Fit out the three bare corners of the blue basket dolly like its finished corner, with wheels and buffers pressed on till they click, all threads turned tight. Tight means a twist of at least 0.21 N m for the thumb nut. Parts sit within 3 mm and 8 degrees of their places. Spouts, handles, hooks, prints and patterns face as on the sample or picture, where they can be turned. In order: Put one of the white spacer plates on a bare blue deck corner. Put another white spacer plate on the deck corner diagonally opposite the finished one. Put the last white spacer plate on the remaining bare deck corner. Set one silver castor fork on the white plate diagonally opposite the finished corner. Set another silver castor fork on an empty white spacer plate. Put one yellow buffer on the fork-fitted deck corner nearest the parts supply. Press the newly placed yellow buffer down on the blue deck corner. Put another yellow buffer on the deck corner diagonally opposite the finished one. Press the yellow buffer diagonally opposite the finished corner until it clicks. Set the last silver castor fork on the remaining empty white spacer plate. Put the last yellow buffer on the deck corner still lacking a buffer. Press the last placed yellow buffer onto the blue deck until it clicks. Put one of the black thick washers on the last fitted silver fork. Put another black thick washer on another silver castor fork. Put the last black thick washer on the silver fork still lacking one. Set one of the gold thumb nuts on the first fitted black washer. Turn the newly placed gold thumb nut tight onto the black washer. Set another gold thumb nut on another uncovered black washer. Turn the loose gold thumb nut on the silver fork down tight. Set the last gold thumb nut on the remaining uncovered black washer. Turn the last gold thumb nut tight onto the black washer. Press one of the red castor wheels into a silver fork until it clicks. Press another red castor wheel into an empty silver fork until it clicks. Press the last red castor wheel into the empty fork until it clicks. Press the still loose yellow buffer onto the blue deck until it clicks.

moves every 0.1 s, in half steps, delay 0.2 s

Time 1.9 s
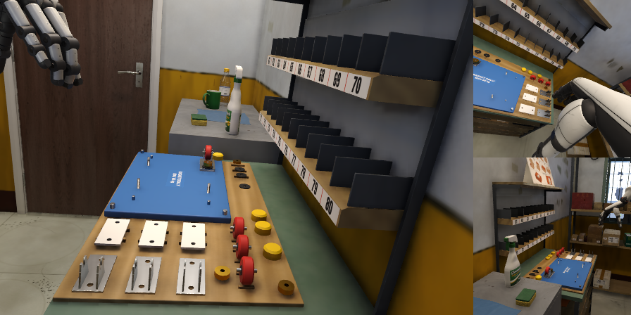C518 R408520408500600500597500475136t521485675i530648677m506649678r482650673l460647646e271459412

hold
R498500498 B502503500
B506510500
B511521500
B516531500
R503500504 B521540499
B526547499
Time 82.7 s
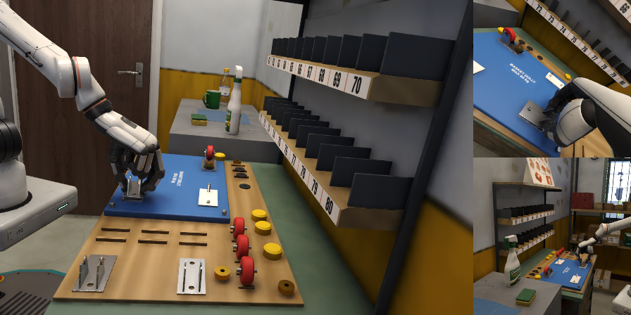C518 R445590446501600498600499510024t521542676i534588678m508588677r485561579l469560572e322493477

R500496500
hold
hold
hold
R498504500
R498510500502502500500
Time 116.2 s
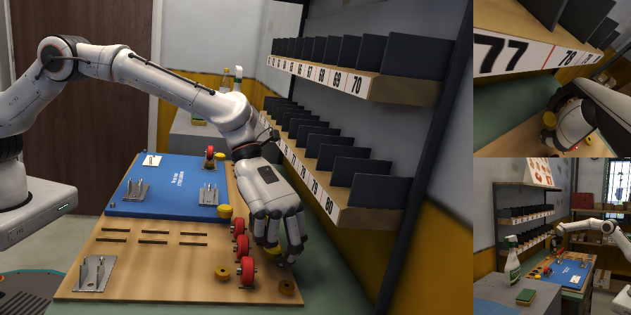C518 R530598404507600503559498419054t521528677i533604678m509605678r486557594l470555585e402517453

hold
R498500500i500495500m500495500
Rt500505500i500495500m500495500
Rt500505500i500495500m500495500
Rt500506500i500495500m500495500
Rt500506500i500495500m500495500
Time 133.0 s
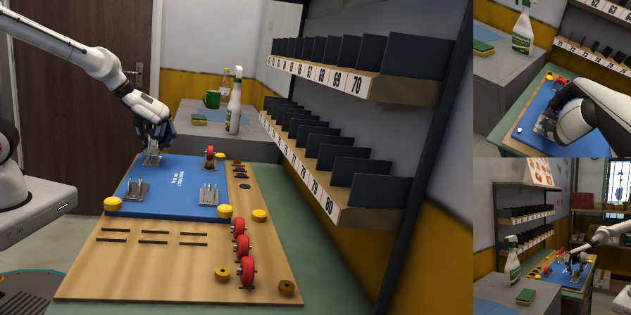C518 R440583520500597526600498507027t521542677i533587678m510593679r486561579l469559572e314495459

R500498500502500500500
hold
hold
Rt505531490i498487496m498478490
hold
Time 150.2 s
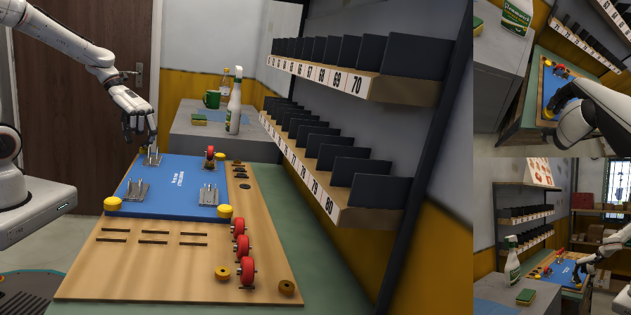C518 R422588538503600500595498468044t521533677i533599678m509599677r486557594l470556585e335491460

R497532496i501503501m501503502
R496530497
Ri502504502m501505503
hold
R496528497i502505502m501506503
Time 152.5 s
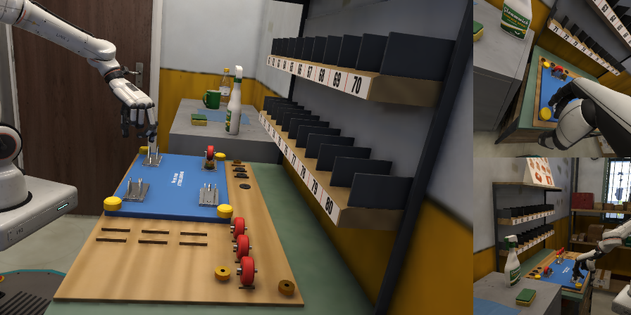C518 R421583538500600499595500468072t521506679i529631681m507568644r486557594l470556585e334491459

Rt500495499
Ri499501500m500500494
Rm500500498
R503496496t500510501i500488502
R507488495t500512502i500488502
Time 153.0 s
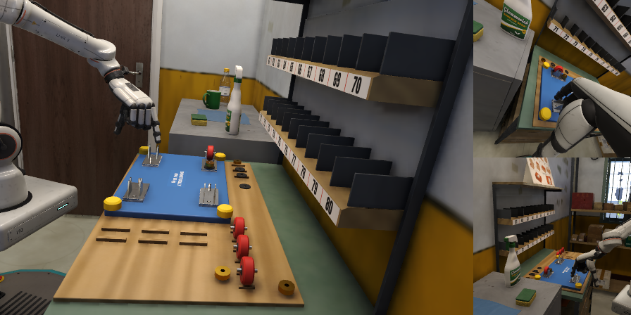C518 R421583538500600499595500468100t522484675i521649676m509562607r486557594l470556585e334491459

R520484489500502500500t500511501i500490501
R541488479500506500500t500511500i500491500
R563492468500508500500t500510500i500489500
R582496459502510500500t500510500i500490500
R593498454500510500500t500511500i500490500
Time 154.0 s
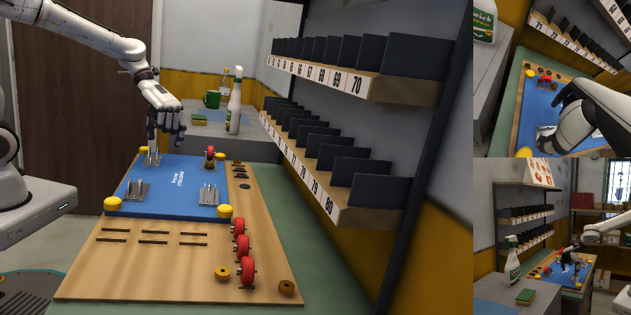C518 R450580524498600501591502458052t522515677i522616678m509562606r486557594l470556585e340490469

R595504452499510496500t500508485i500497491
R597506455499510496500t500503493i501498495
R601506457499512496500t501505491i500499498
R602510461499514496500t501509492i500497500m500500498r500500499l500500499
R599516473499514496500t500501497i500500499m500500499r500500499l500500499
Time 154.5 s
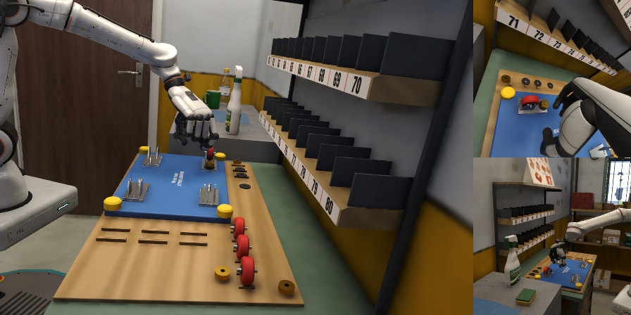C518 R479581510498600500585502448031t522528662i523601658m509562606r486557594l470556585e361493479

R601526485499516494500t500500502i500499499
R593534500497516494500t500505502i501492496m500500497r500500497l500500498
R581540513497518494500t500500499i500499499m500500501r500500501l500500501
R564542523497516494500t501499497i500503501
R545542526497512494500r500500502
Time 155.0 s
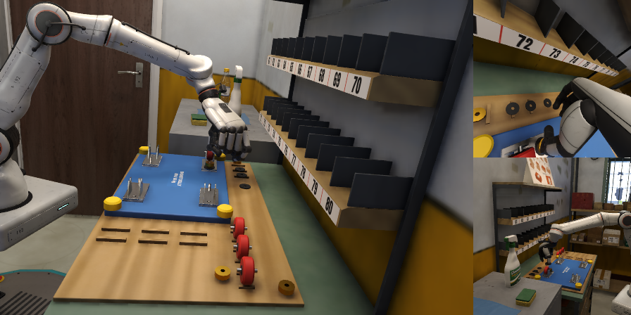C518 R503587505499600499578501438024t523534658i524598656m509562604r486557593l470556584e380501485

R528534520497508494500
R513522512
R503510504
R500504502500500498500
hold
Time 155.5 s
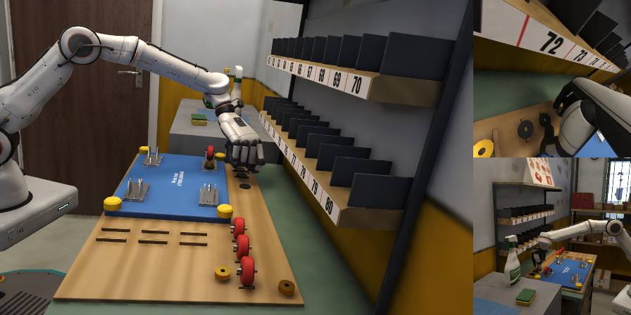C518 R515597510502600497571496430027t524533655i524601657m509562606r486557594l469556585e393511492

hold
R498498500
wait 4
R496496497
hold
hold
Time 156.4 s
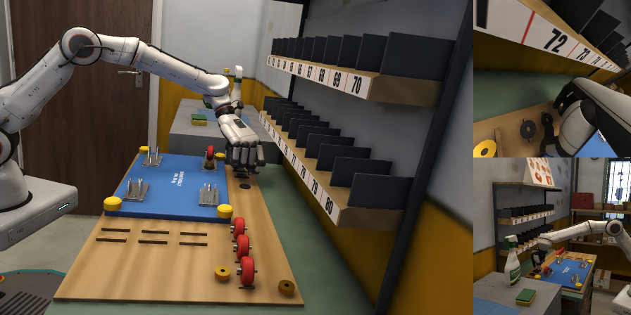C518 R515598510503600497571496430027t523533655i524601657m509562606r486557594l469556585e393511492

R498498500
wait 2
R498508500
R498520502
R498522502
R498514502
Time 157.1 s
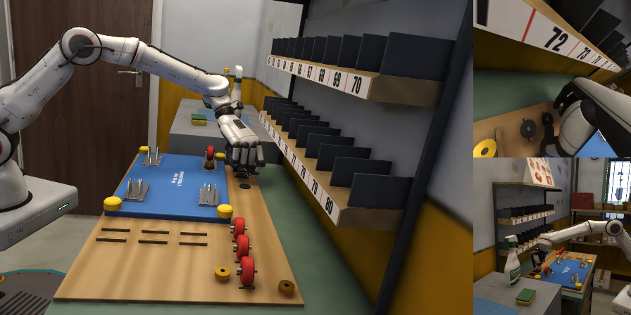C518 R515600510503600497571496430027t523533655i524601657m509562606r486557594l469556585e393511492

R498508500
hold
R496504497
hold
hold
Rt500508500i500495500
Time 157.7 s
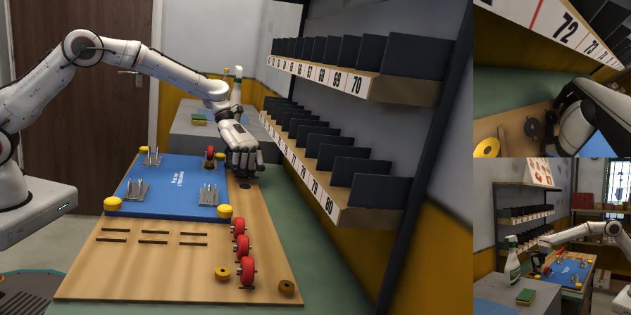C518 R515603511502600497571496430026t524533655i524601657m509562606r486557594l469556585e394512493

hold
Ri500494500
Ri501494500
Ri501494500
Rt500497500i500498499
Rt500501498i500497497m500500497r500500497l501500497
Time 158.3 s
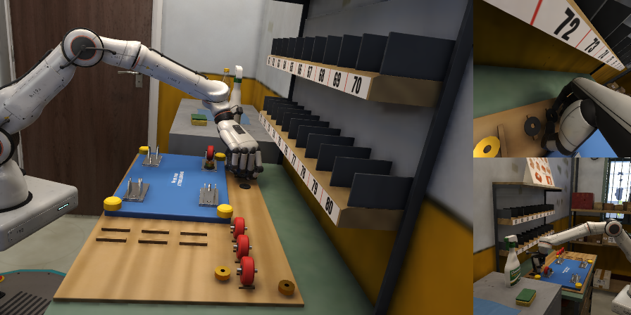C518 R515603511502600497571496430016t524541655i524594657m509562606r486557594l469556585e394512493

Rt501506497i501494496m500499495r500500496l501501496
Rt501508497r500500496
Rt501508498i501493499m500500495r500500496l501501496
R498496498m500500495r500500496
R498494498i501493498r500501496l501501497
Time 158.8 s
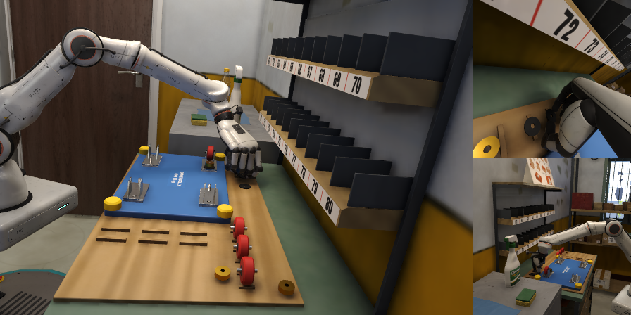C518 R515603511503600497571496430012t524542653i525590655m509561601r486557590l470556581e394512493

R498492500t501507499i502492497m500500496r500501496l500501497
R498486500i502491497m500500496r500501496l500501497
R498484500m500500496r500501496l500501497
R498484498t500507498i501490496m500501496r500501496l500501497
R496488499
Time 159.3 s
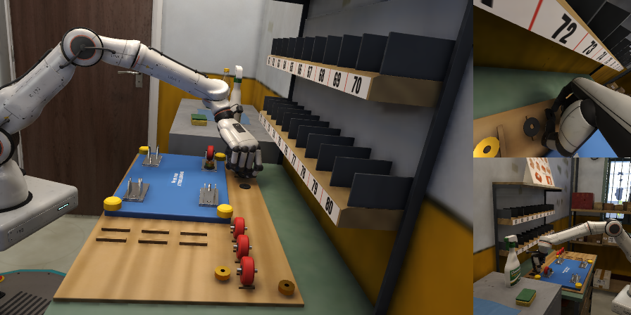C518 R515602511503600497571496430010t525544653i525590657m509561594r486558584l470558576e394512492

R496492499m500502498r499502498l500501498
R498494500
R498496498
hold
hold
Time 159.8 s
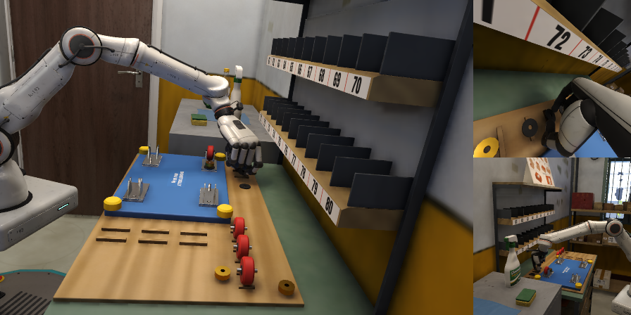C518 R515599511503600497571496430011t525544654i524590657m509563590r486560580l469560573e393511492

hold
R495488495
R487478490
R469466474500498502500
R449462461499496504500
R423460455499494504500
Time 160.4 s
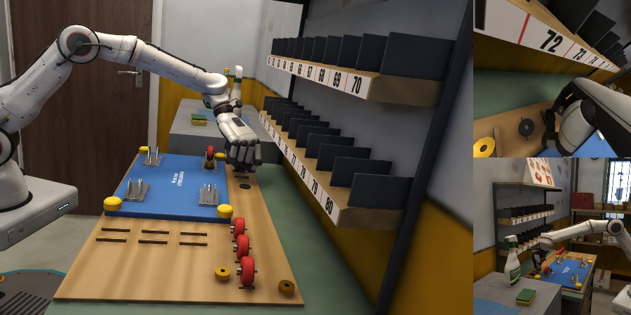C518 R513597509502600497572496430011t525544654i524590657m509563590r486560580l469560572e392510492

R403466459499494506500
R389472471497496506500
R385482484496498503500
R380488494494498503500
R381492498493498505500
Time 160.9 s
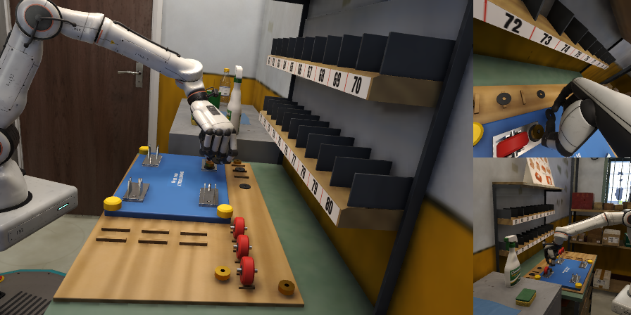C518 R490588500500600496575497434011t525544653i524590657m509563590r486560580l469560572e372497483

R383494500495498505500
R380496504495496505500
R386498507493498505500t500507499i502489495m500501499r500501499
R393502512
R413508517496502503500
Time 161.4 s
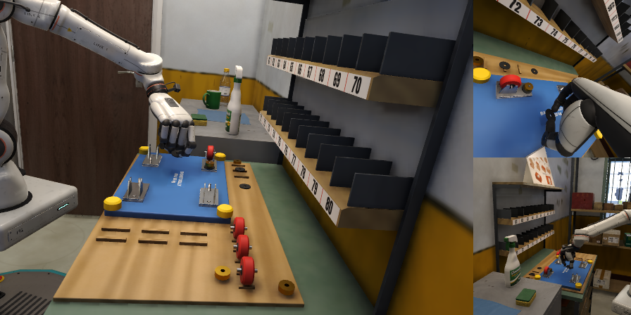C518 R458586501499600491577495436011t525544654i524590657m509563590r486560580l469560572e347491473

R435512517496502503500
R462514513
R481514508497502504500
R494508503499502504500
R498504502
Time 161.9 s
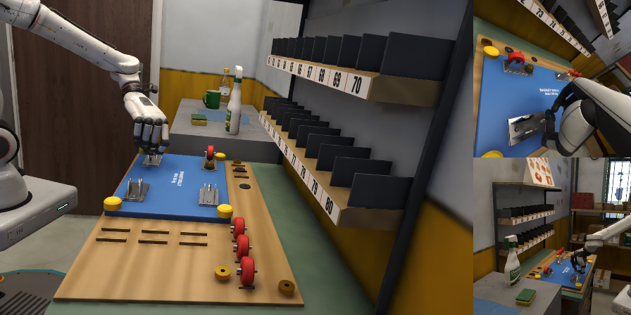C518 R440589504499599487576492436012t525543655i525589657m509564589r486561579l469560572e338490467

hold
hold
hold
R500500498
hold
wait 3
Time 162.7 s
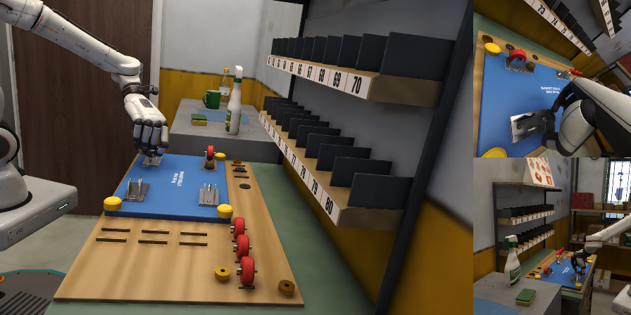C518 R439590505497599487576494435012t525543655i525589657m509564589r486561579l469560572e339490468

hold
hold
R500500498
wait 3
R500500500492500501500
R500504502486500502500
R502508502486500502500
R502510500488500502500
R500510500
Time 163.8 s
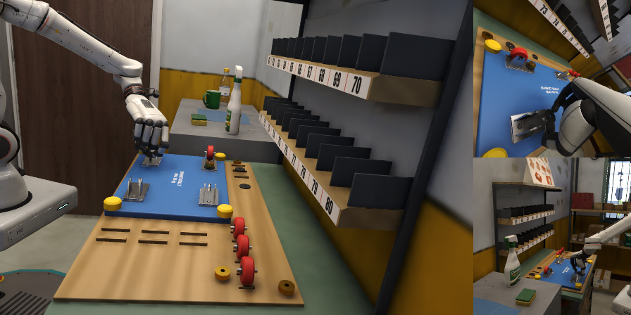C518 R440591505496598479576489436012t525543655i525589657m509564589r486561579l469560572e343490471

R498508500
R498504498
R500504498
hold
hold
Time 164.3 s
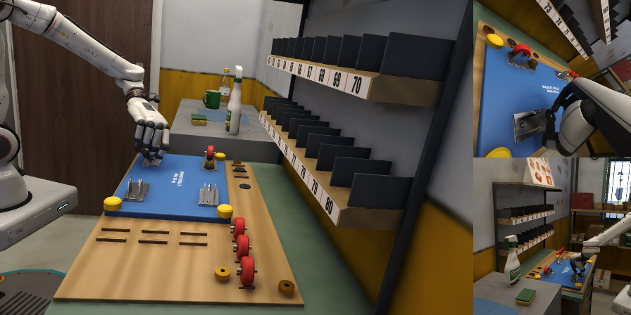C518 R440593505495597476576488436012t524543655i525589657m509564589r486561579l469560572e345491473

hold
R498508498
R498516498
R498516498
R500510498
R500506498
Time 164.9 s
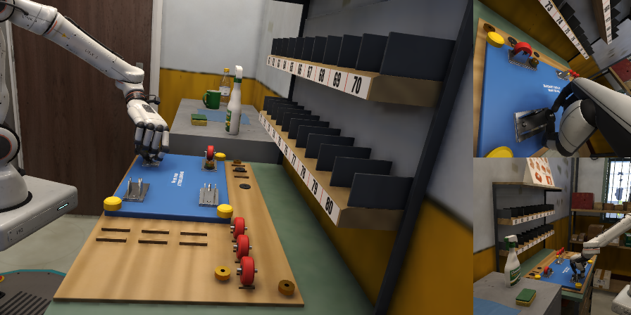C518 R440595505495597476576488436012t524543655i525589657m509564589r486561579l469560572e345491474

hold
hold
Rt502506499i502489494
hold
hold
Rt501503500i501495497
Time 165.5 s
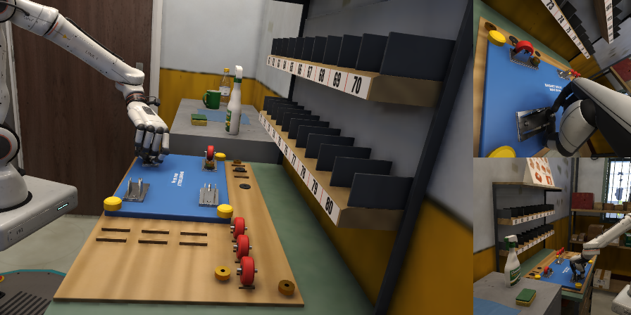C518 R440596505495597477576488436012t524543654i525589658m509564589r486561579l469560572e346491474

Rt500501500i500500501
Rt500499500i500501500
R498504498t500498500i500502500
Rt500497500i500503499
Rt500496501i500504500
Rt500489502i499509499m500498506r500500504l501497503
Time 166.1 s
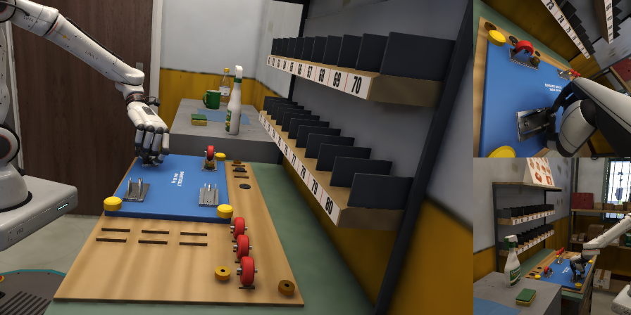C518 R440596505495597477576488436013t523543653i524590658m509564589r486561579l469560572e346491474

Rt499486504i499508499m500497510r500498505l500498504
Rt499485504m500497511r500497510l501497508
Rt500487504m500500509l500499505
Rt501489504m500501506r500500505
Rm500501504r500500503l500500502
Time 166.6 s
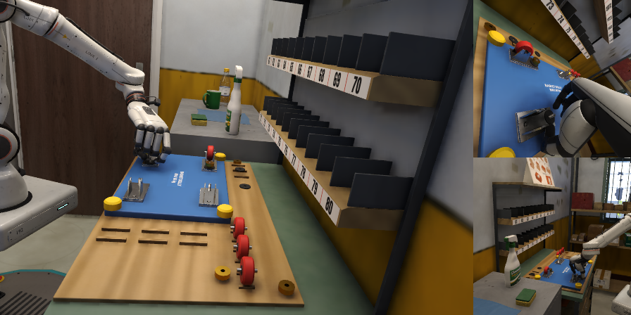C518 R440596505495597477576489436026t522533654i524601656m509561600r486558587l469556579e346491474

Rr500500503l501500502
Rl501500502
R496502497t502493504m500500501r500499502l501500502
R499490496t502494504l500500502
R510474487500498498500
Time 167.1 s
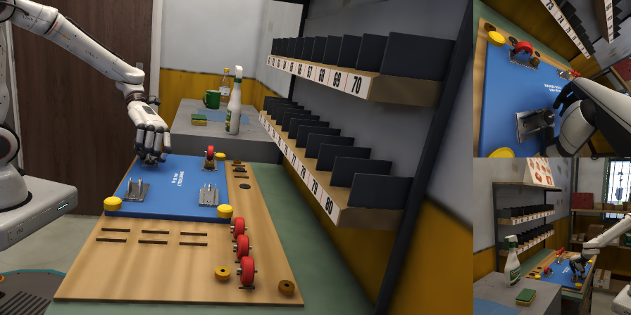C518 R440595505495597477576489436031t523529655i523601656m509562605r486558593l470556582e345491474

R526460475504498499500t501498502l500499502
R553460467508500499500t500506497
R585474467508504497500t499508496
R607492472508508497500l501500500
R616502477509510495500
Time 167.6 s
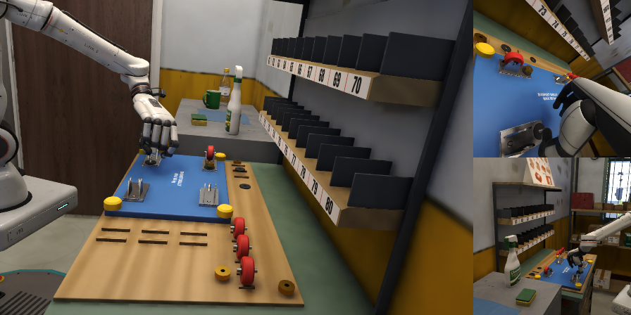C518 R448588500496598481576491436032t524528657i523601656m509562605r486557594l469555585e343490471

R622508478507512493500t500501499
R624510478507512493500t500501500
R621512482507512493500
R623512484507512493500
R619516488507512493500
